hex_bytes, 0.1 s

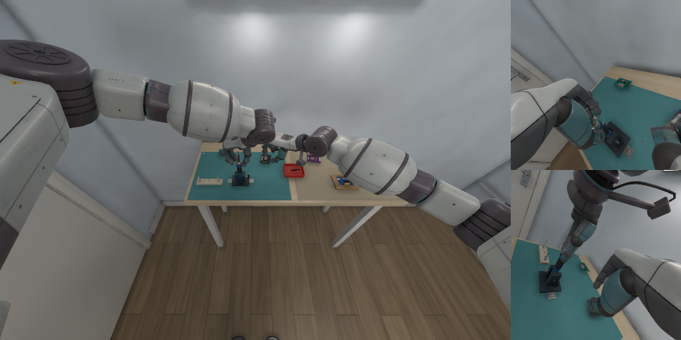R 65 534 551, -26 94 22, -72 -34 60, 11, tips 21 36 153, 23 80 155, 9 54 93. L -73 528 514, 2 100 1, 90 -1 -43, 33, tips 21 -32 153, 34 -85 154, 9 -85 155. Base. Head 0 49. Camera 1444, 0 75 66, 100 0 0

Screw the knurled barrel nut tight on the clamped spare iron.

800800800800800800E7A8008008008008008008008008007F97FC80680080D559B83800800800800800800800800800800800800800800
